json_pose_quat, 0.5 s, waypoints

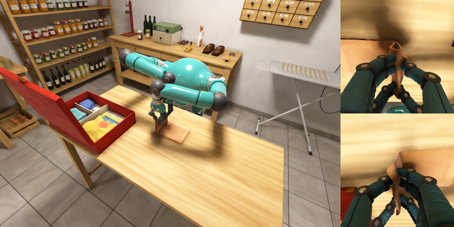R 414 33 87, 9 -3 -100, 1 100 -3, 0, tips 0 -11 145, 12 6 146, -12 6 147. L 485 34 85, -9 -3 -100, 1 -100 3, 2, tips 0 11 146, 12 -9 147, -12 -7 147. Base. Camera 1073 424 714, -69 -37 -63, -51 86 5
{"right": {"position": [0.414, 0.033, 0.087], "rotation": [0.044, 0.005, 0.999, -0.013], "gripper": 0.000, "thumb": [0.000, -0.011, 0.145], "index": [0.012, 0.006, 0.146], "middle": [-0.012, 0.006, 0.147]}, "left": {"position": [0.485, 0.034, 0.085], "rotation": [0.016, 0.999, 0.005, -0.043], "gripper": 0.002, "thumb": [0.000, 0.011, 0.146], "index": [0.012, -0.009, 0.147], "middle": [-0.012, -0.007, 0.147]}, "base": [0.000, 0.000, 0.000]}

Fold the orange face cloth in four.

{"right": {"position": [0.414, 0.071, 0.095], "rotation": [0.042, 0.009, 0.997, -0.071], "thumb": [0.000, 0.016, 0.130], "index": [0.012, -0.015, 0.135], "middle": [-0.012, -0.016, 0.135]}, "left": {"position": [0.485, 0.072, 0.095], "rotation": [0.071, 0.996, 0.007, -0.046], "gripper": 0.000, "thumb": [0.000, -0.017, 0.129], "index": [0.012, 0.014, 0.135], "middle": [-0.012, 0.015, 0.135]}}
